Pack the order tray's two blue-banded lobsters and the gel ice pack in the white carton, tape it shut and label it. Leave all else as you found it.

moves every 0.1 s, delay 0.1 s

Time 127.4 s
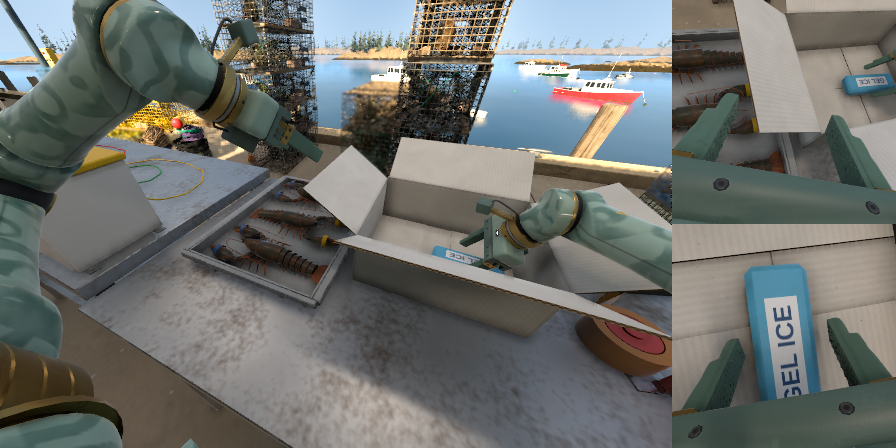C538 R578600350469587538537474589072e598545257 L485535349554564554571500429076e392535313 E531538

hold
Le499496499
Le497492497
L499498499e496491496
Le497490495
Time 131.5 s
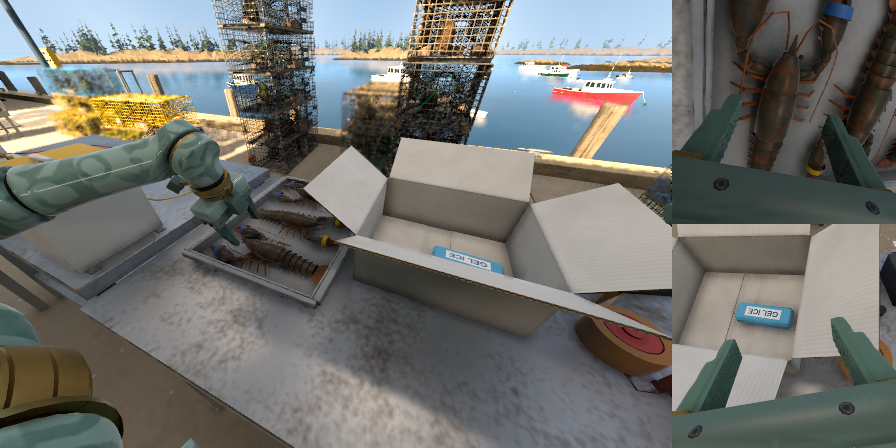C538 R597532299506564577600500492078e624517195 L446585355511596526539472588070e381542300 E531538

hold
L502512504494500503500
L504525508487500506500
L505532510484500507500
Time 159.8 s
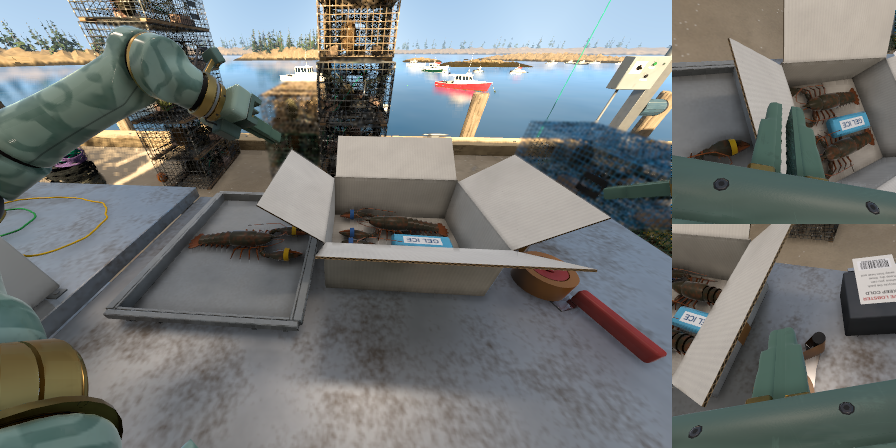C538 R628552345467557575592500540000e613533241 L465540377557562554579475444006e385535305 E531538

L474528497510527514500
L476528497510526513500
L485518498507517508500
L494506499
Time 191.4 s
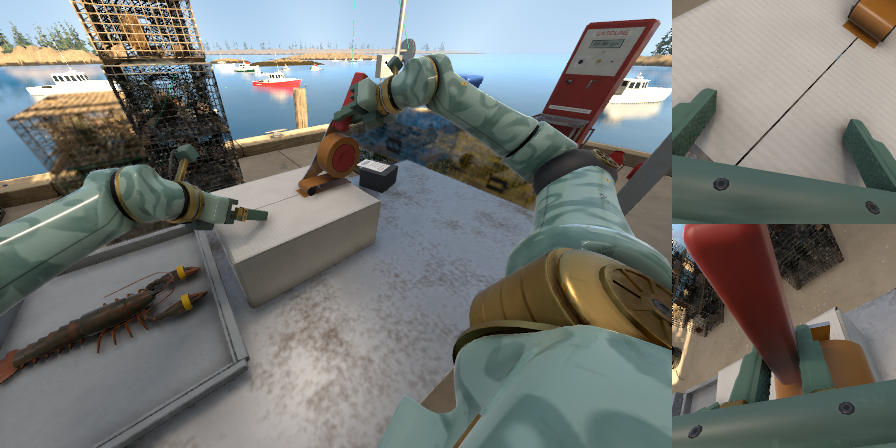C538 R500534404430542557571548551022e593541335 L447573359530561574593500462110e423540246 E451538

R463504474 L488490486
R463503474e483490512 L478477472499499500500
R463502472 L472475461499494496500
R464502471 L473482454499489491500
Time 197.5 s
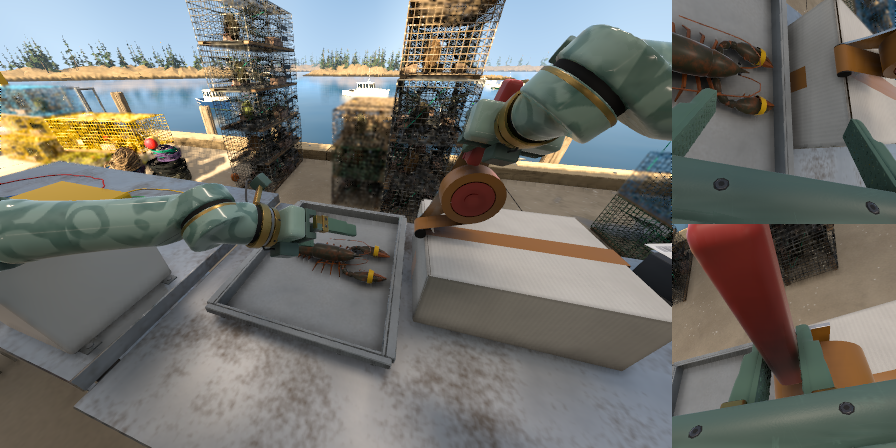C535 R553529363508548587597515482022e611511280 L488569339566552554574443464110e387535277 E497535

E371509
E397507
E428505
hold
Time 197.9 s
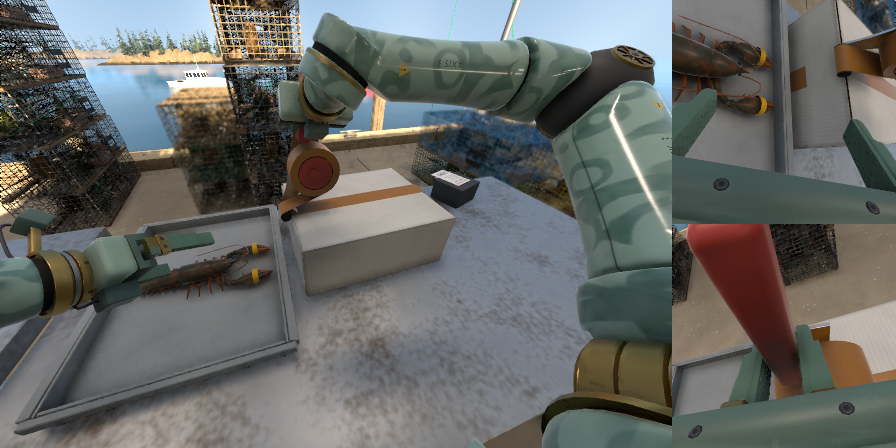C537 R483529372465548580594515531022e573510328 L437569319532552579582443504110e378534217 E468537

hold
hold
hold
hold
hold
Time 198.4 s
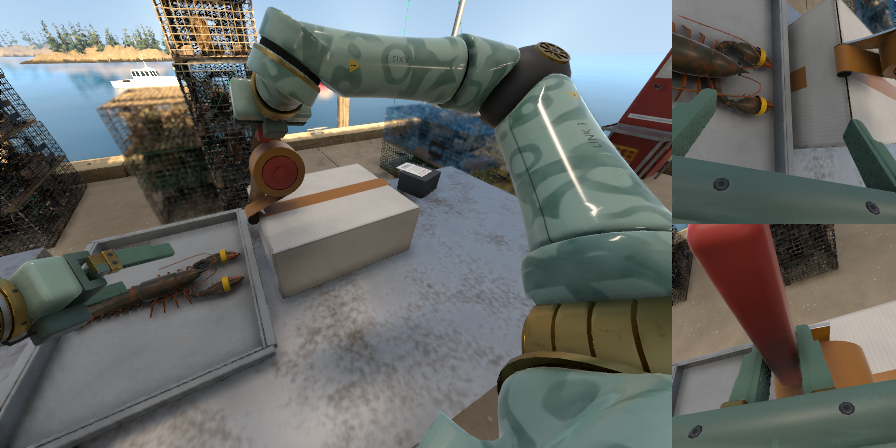C538 R463529368455548575589515544022e559510337 L425568310521552583581443515110e381534200 E460538

hold
L486490501498499498500
L472480503497499496500
L467476503497499496500
R500498499502500497500 L466477504497498496500
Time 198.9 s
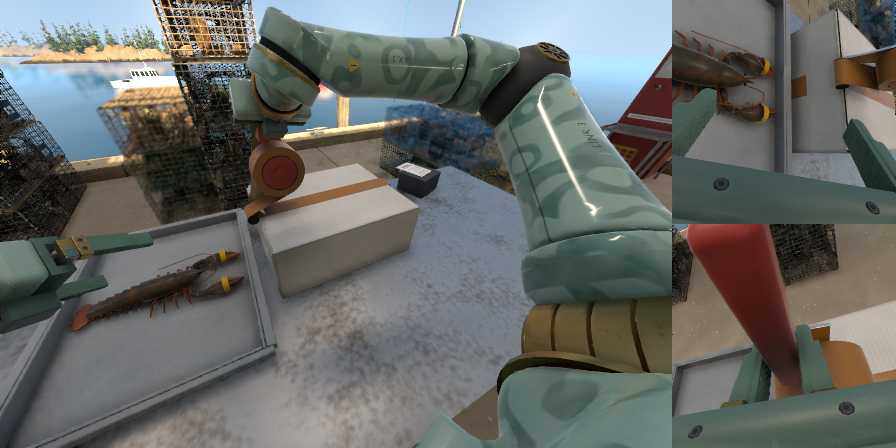C538 R463529368455548575589515544022e559510337 L417563311522554581578440518110e381531198 E460538

R491495495505500489500 L466479504496498495500
R480492490509500481500 L466480504496499495500
R472494485512501477500 L464482503496499495500
R470498483512500477500 L464484503496499495500
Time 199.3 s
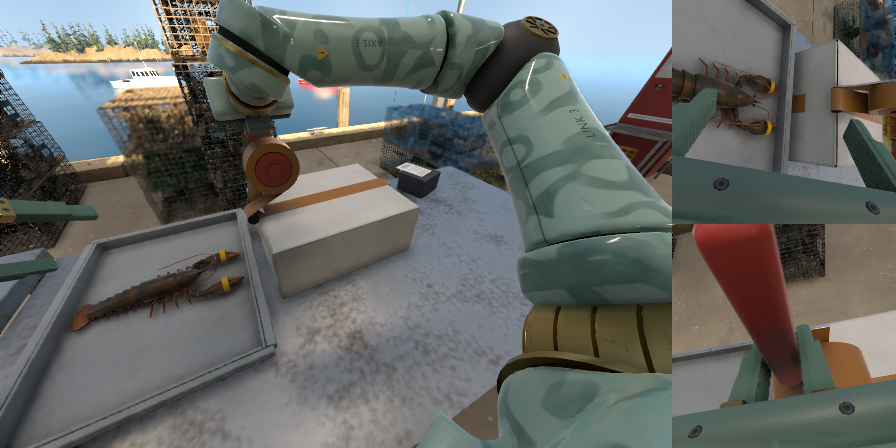C538 R458527366461549577590502544022e551505335 L404555312524556579574436523110e382529197 E460538

R470502484511500478500 L464486504496498495500
R470504484512500478500 L464487505496498495500
R469506484512500477500 L463488505496498495500
R470509484512499477500 L463489504496498495500
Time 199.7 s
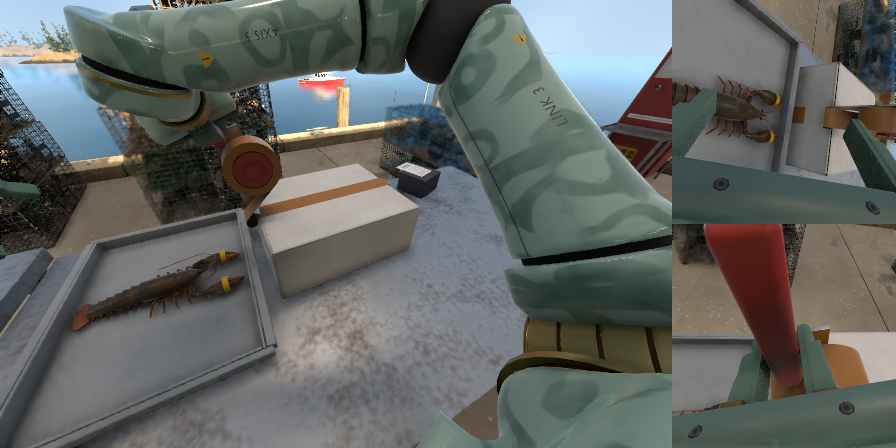C538 R443528358478545586584463541023e528496325 L386549314528559575567431529110e383529202 E460538

R471513484512499478500 L463488504496498495500
R473515485512499478500 L465488504496498496500
R474518486512500478500 L479492502498499498500
R476520487511500478500 L494497501
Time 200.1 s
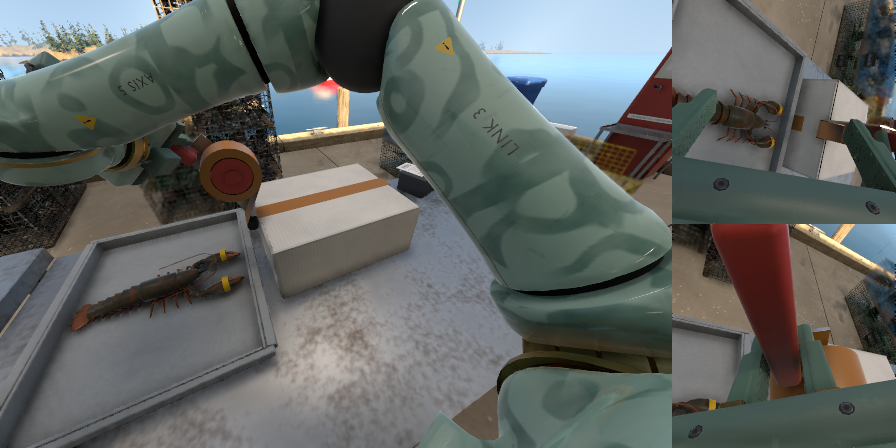C538 R431533352489538592570437534024e507496312 L372544316531561573561429534110e386527213 E460538

R481520488510499481500
R487520491508499485500
R494518496506500490500 L501499499
R500516499504500494500
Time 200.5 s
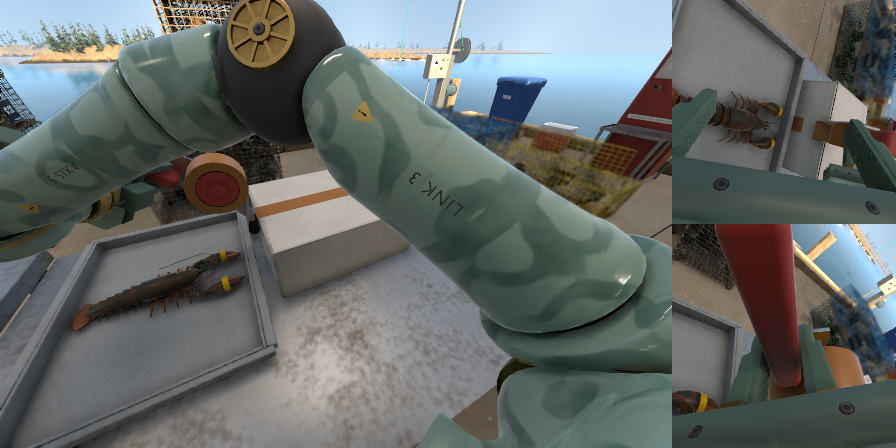C538 R421544347497527596550417525024e491504301 L370544316531561572561429534110e387526215 E460538

R503515501502500495500
R503514501
R504514501502501495500
R505512501
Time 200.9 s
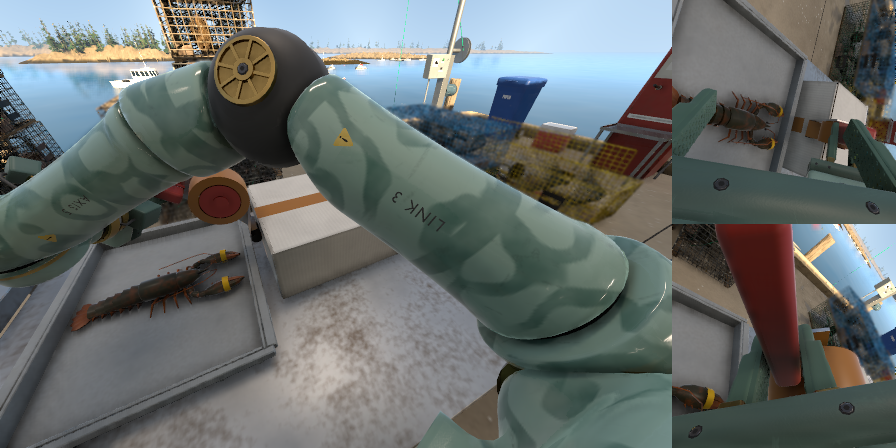C538 R421551347497526596549416524024e488509300 L370544316531561573561429534110e387526214 E460538

R509502504500501501500
R513491507498501506500
R516485508496500508500 L502498500
R516485507496500509500
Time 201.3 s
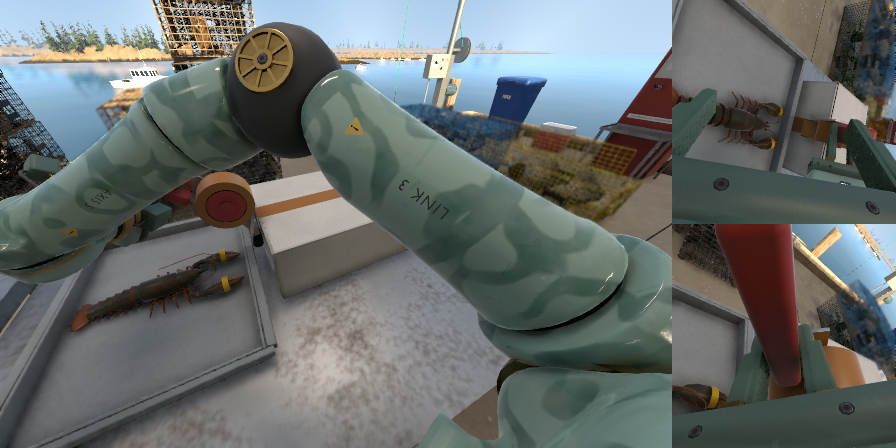C538 R423552348496529596554420526024e491508303 L370544316531561573561429534110e387526214 E460538

R516486507496501509500
R516486507495501510500
R517488507495501510500
R518489508495501510500
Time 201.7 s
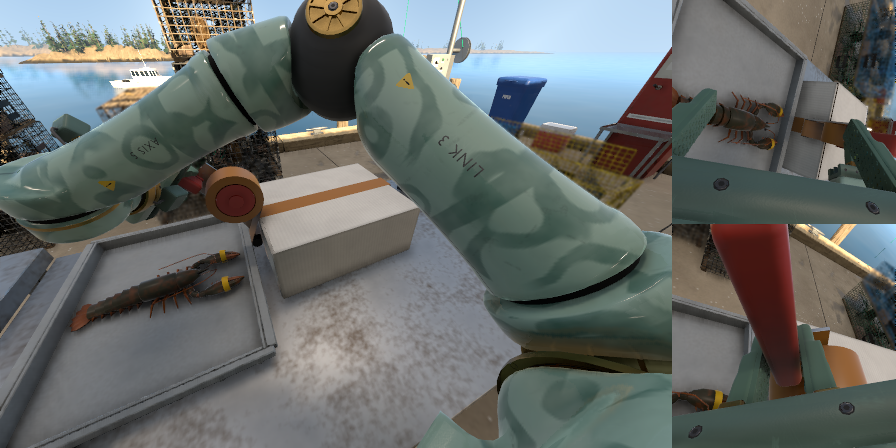C538 R429547351490536593567433533024e501502312 L370544316531561573561429534110e387526214 E460538

R519491509495501510500
R517492508495501509500
R502489501497502505500
R486483494498502502500
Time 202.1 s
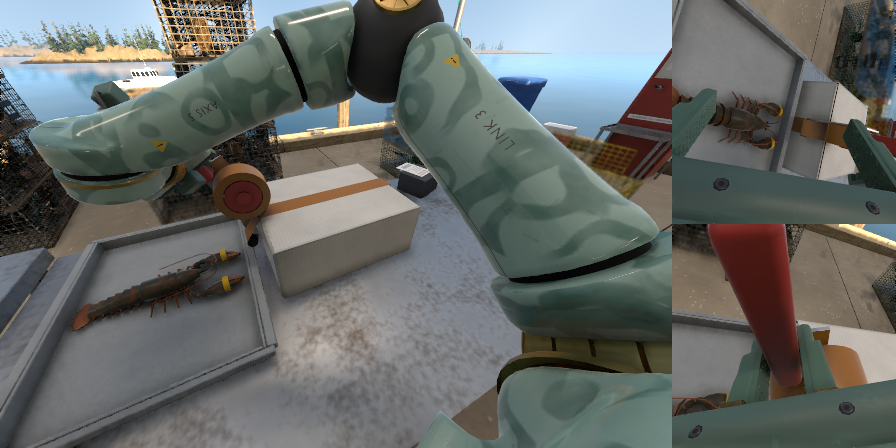C538 R435542354481542589578452540023e512500320 L370544316531561573561429534110e387526215 E460538

R485471492499500503500
R494461495499500504500
R501457499499500504500
R501461500499500503500
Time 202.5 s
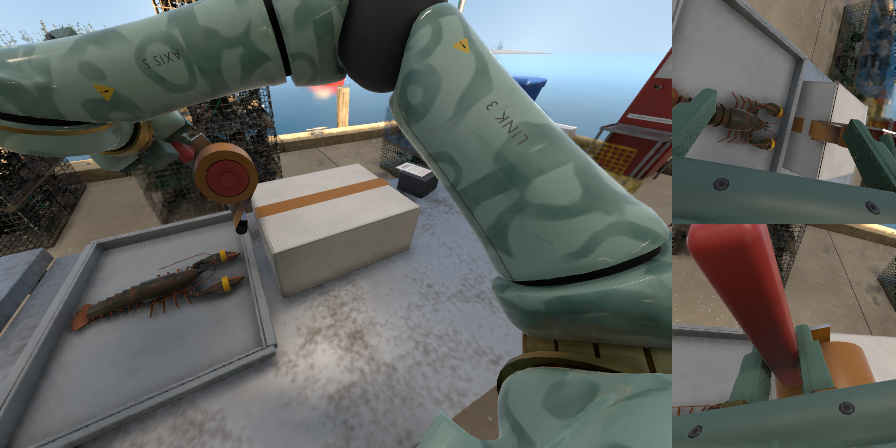C538 R431529352481544587581457540022e511497316 L370544316531561573561429534110e387526214 E460538

R501476500500500502500
R501490499
hold
hold
hold
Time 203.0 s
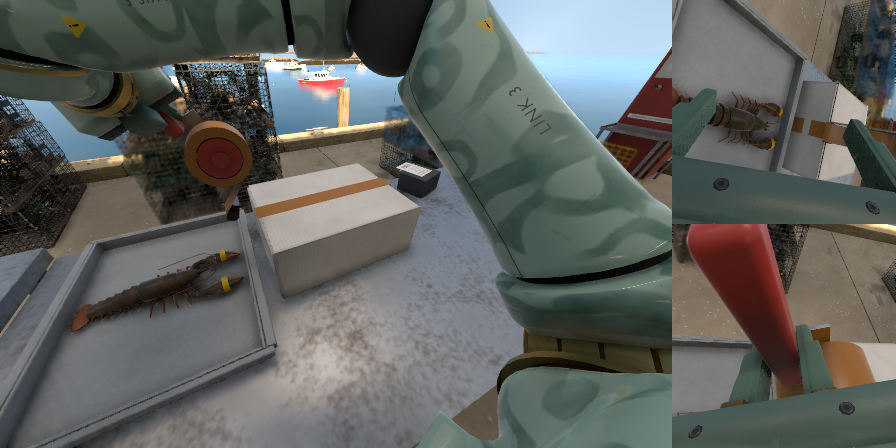C538 R431521352479545587582460540022e513493315 L370544316531561573561429534110e387526214 E460538

hold
R501498499 L501498498
hold
R501498498
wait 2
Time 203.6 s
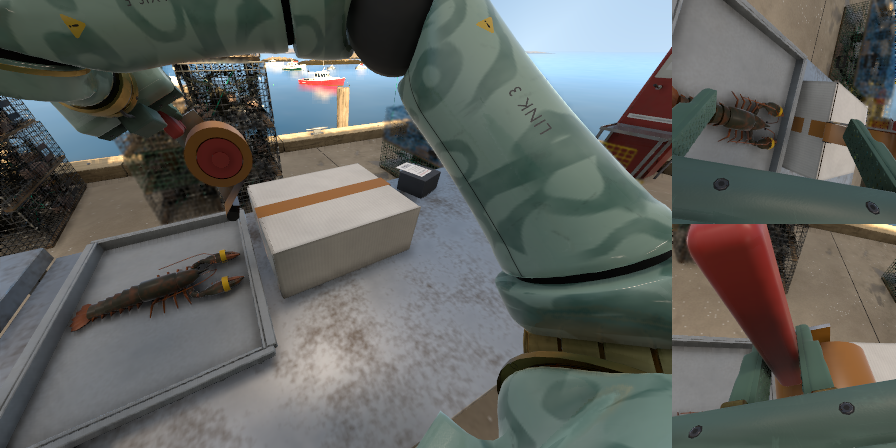C538 R431521352479545587582460540022e513493315 L370544316531561573561429534110e387526214 E460538

R518487507498500504500
R536477516496500509500
R548476522495500511500
R550484524495500509500
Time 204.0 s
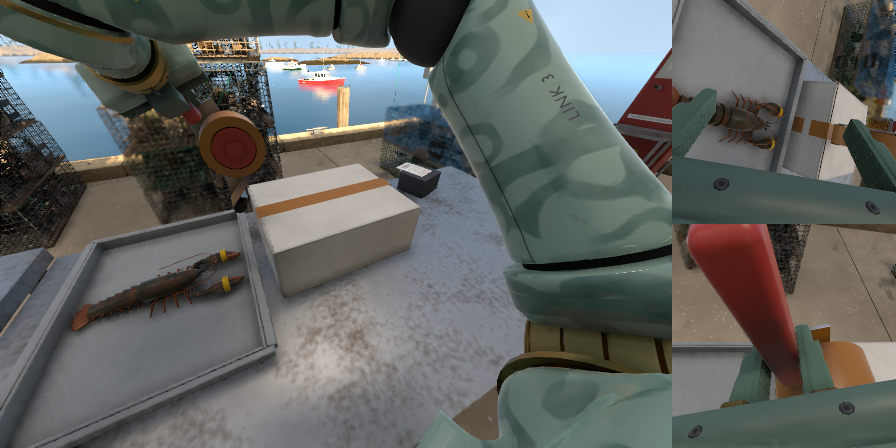C538 R441516357475546585586470542022e522492319 L370544316531561573561429534110e386526214 E460538

R552491525496500507500
R555496526497500507500
R557498527497501507500
R557499527496501506500
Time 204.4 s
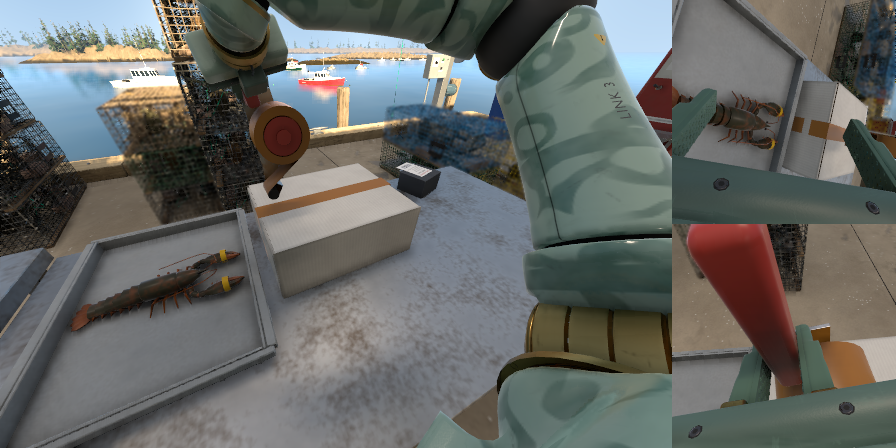C538 R464513368468548582588483544022e549495329 L370544316531561573561429534110e387526214 E460538

R556499527497500506500
R556499526497501506500
R557499525495502507500
R557499523494503509500
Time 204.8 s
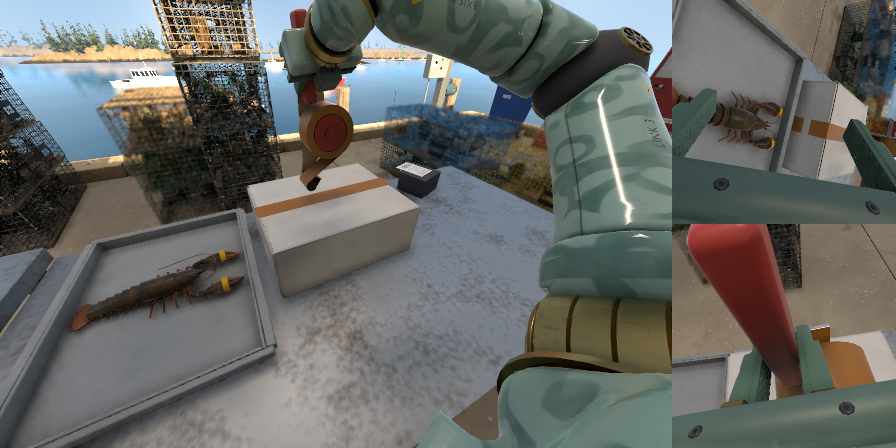C538 R488514380464549579590495544022e573507332 L370544316531561573561429534110e386526214 E460538

R558499521493506511500
R558500519491508512500e533534493 L502498498500500501495
R560500518489510514500 L511489489501502506500
R561501517488512515500 L520480479502503513496
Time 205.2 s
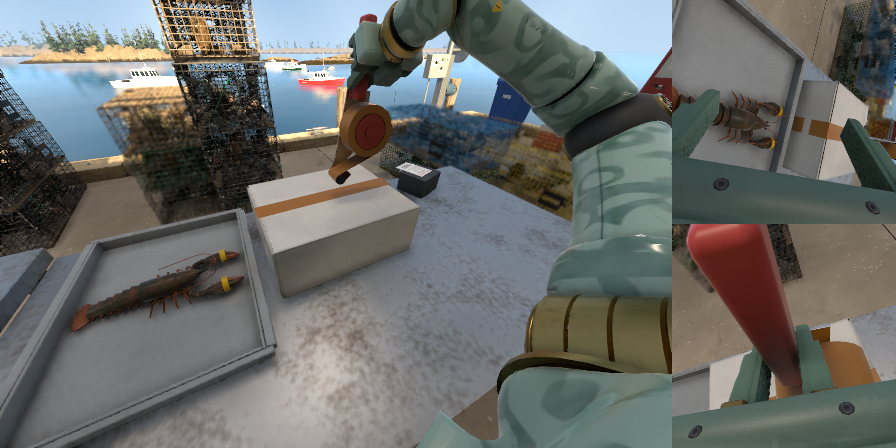C538 R514515390462553576592516535022e591522329 L371543315530562572562430534105e386526214 E460538

R561500514488513516500 L525475473502504516500
R561501513488513517500 L526475473502505516495
R560505514487514517500 L525475475502505515500
R560508512486515517500 L526476475501505515495
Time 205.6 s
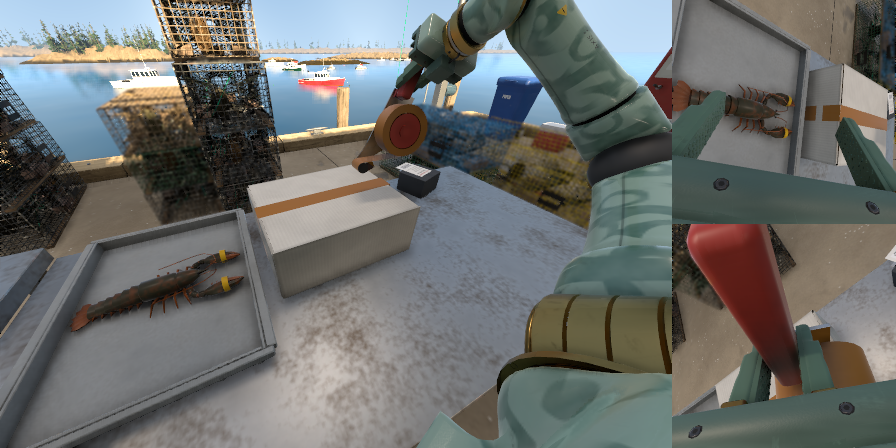C538 R541516397462558572589544512022e601532324 L381533305520565573579446528096e384520199 E460538

R558513509486516517500 L527480473501505516500e504483472
R556519507485517517500 L528486472502505517495
R553525505485517517500 L529496471502505516500
R551528503485518517500 L529506471502505516496
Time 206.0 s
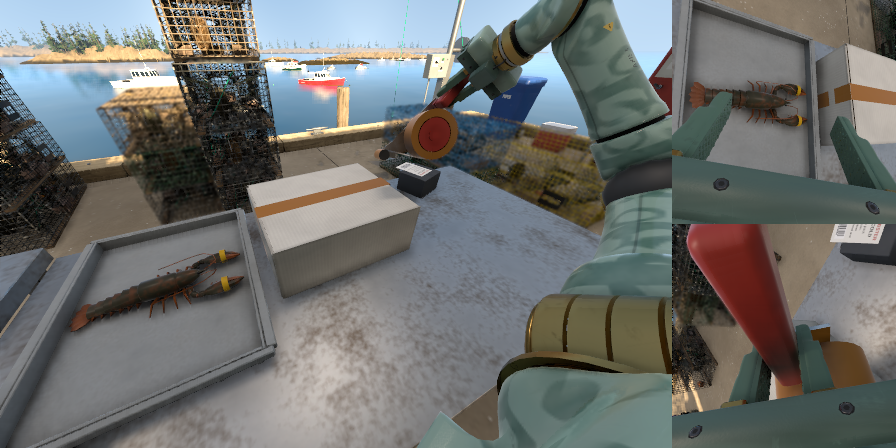C538 R566524401462564567573565479022e607538319 L393526293508567574592466521086e385514186 E460538

R548529502485518516500 L529511472501505516500
R545530500484518515500 L529512471501505515495
R538531498485519515500 L529512471501505515500
R531533495485520515500 L527512473501505514500
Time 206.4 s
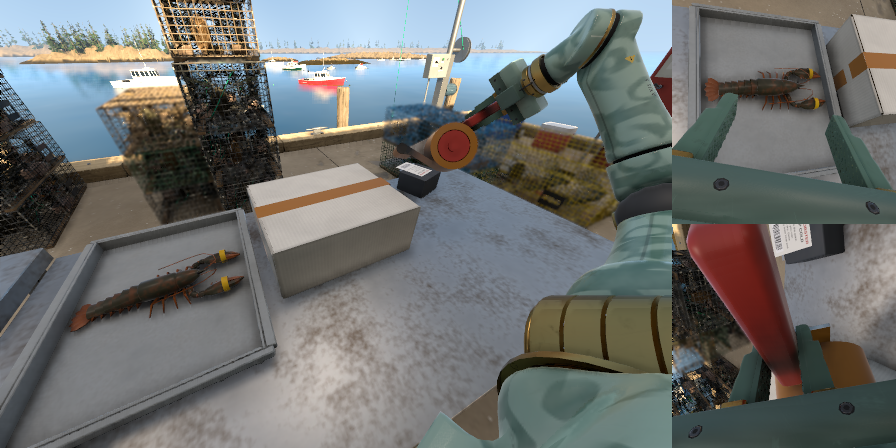C538 R586538403464570561547571447022e611544314 L406531281497565576598489513077e386514174 E460538

R523534491485520515500 L517508483501503509500
R518535489485520515500
R513536488485520514500
R510536487485520513500
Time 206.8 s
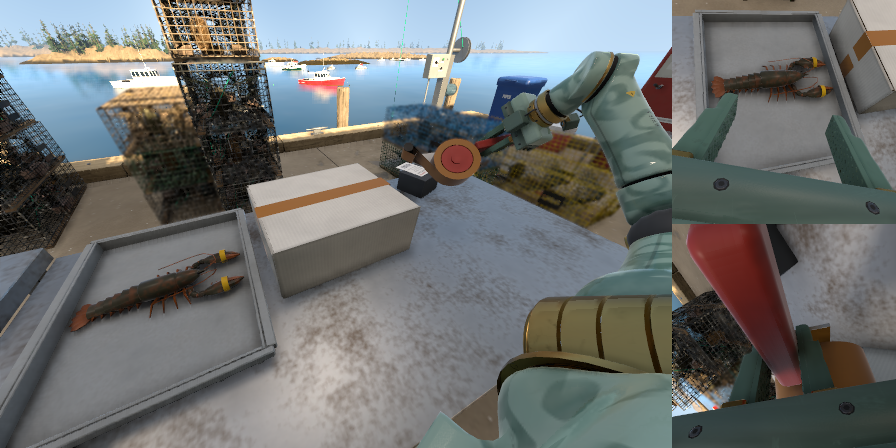C538 R596554399466576556511562423022e615550309 L412533275492564577599500510077e387515169 E460538

R508534485486520513500
R506532483486521513500
R504530482486521513500
R503528482487522513500
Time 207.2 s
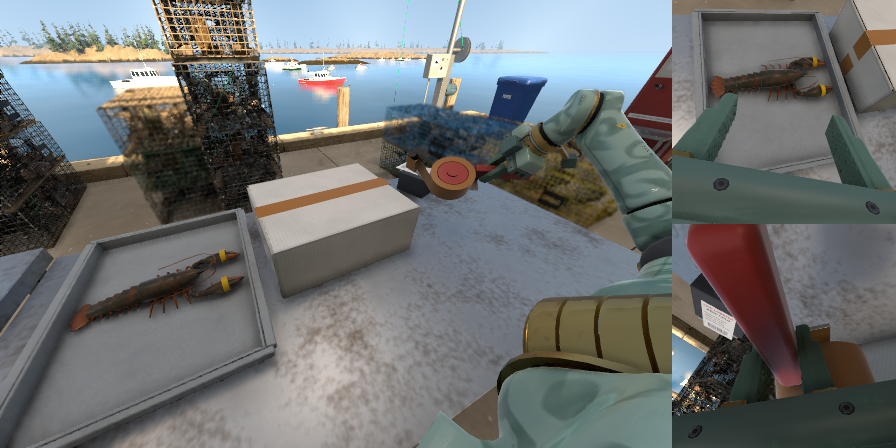C538 R599570393469581550474543413022e618556302 L412533275492564576600500510077e387515169 E460538

R501527481487522512500e502516487
R499525479487522511500e501516488
R498526480487521511500e502512487
R498528481488520511500e503509486
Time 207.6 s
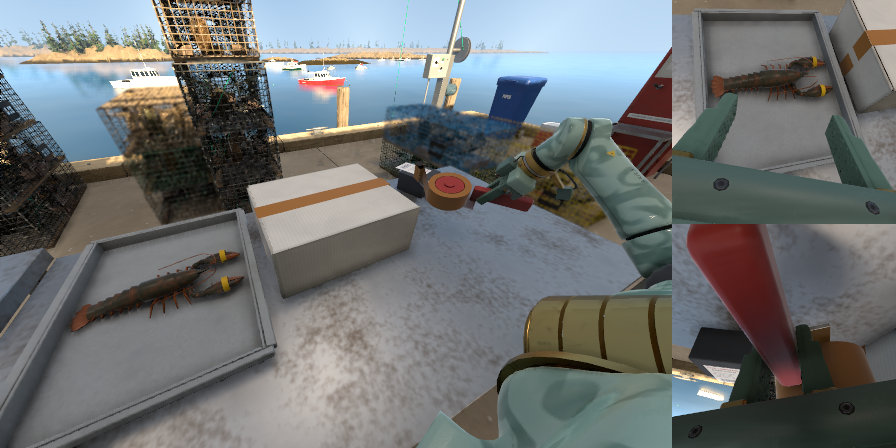C538 R599583385471585543440519422022e619563296 L411534276492564576600500510077e387515169 E460538

R499529485491516508500
R500529489494511506500
R500526493497505504500
R500522497500502502500
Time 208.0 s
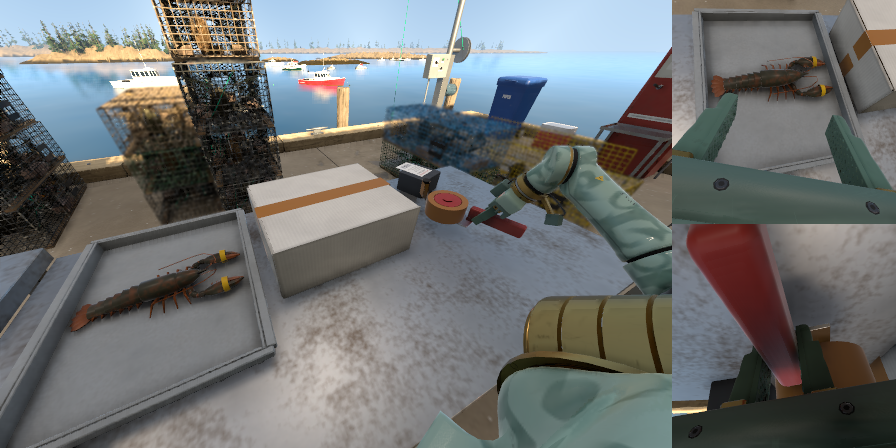C538 R599595380472588538424504435022e620567291 L412534275492564576600500510077e387515169 E460538

R501519499
R501518499e500504496
R500511499e501500497
R500503500500500502531
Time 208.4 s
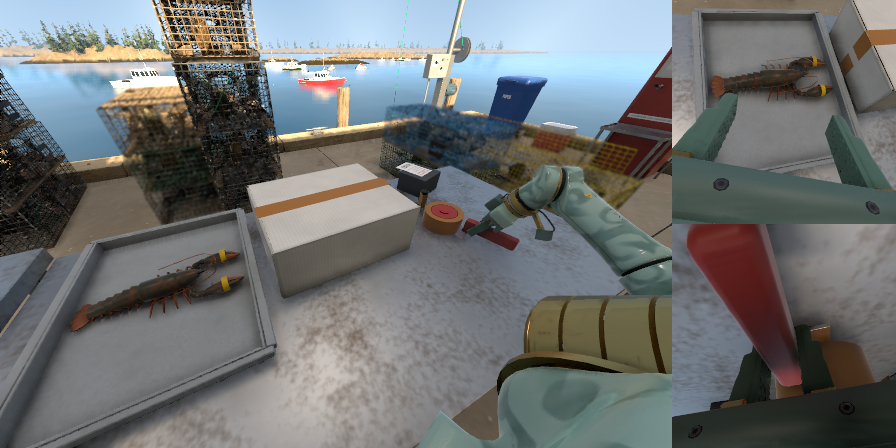C538 R599606379472588538423502436022e619570288 L412534275492564576600500510077e387515169 E460538

hold
hold
hold
hold
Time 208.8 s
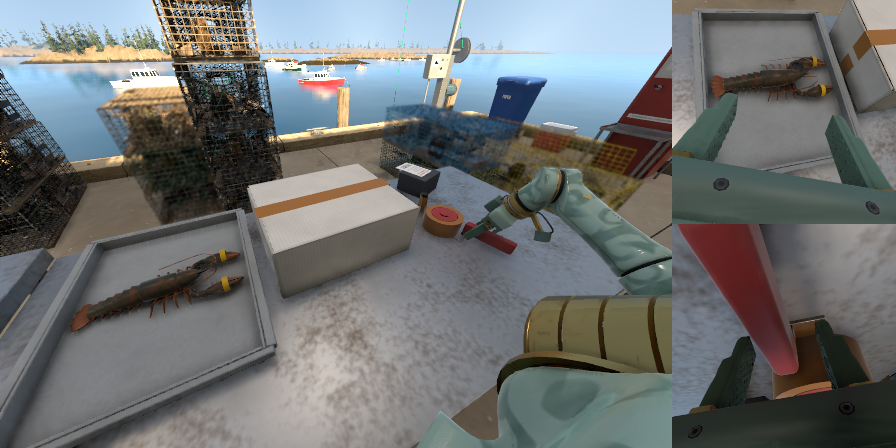C538 R599606380470588538423501436053e619570288 L411534276493564576600500510077e387515169 E460538

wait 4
L500500500
hold
hold
hold
R502481497
R503462494
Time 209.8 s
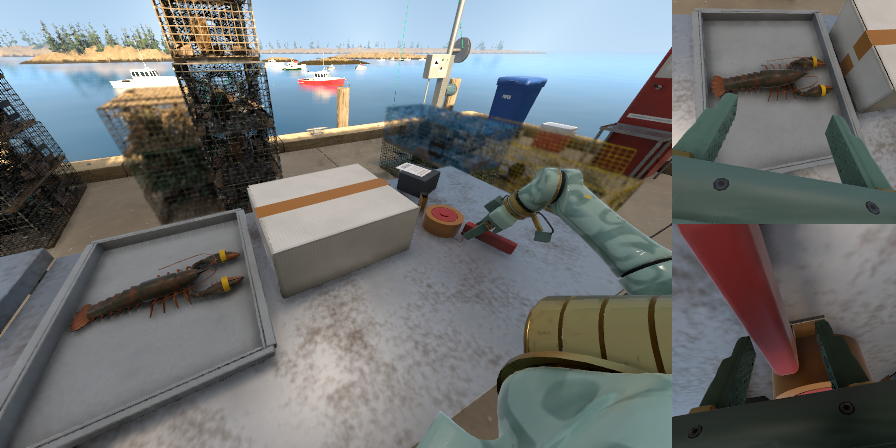C538 R599605379470588538423501436053e619570288 L411534276493564576600500510077e387515169 E460538

R503455493501500500500
R503454494503499502500e504488500
R502453496506499505500e502495499
R501452496509500508500e501500497
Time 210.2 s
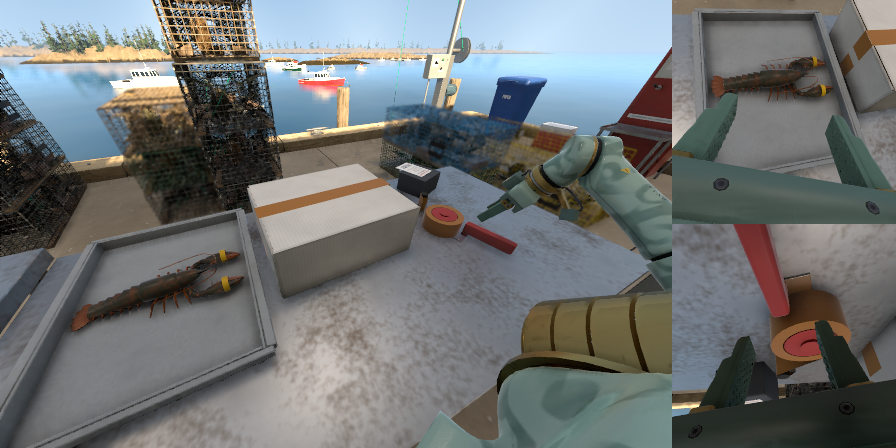C538 R600585377468585541423502436053e622564288 L411534276493564576600500510077e387515170 E460538

R500451496511500509500e500503497
R500451497512500510500e499504499
R499451497512500510500e499503500
R499455497511500509500e499501503
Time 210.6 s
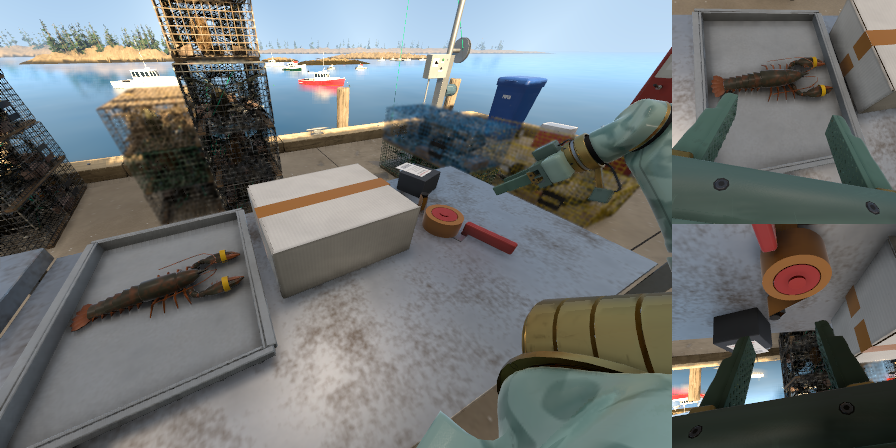C538 R601564375457572554423502436053e622565287 L411534276492564576600500510077e387515170 E460538

R500472498507500506500e499501502
R500490499e499502501
R500499500
hold
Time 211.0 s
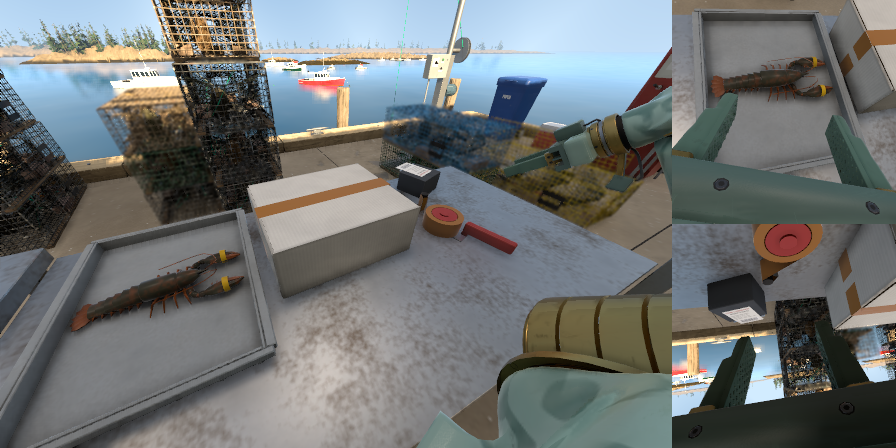C538 R600554374453565560423502437053e622565287 L411534276492564576600500510077e387515170 E460538

hold
hold
R500499500501499500500
R496496502503497499500
R490491505505495498500
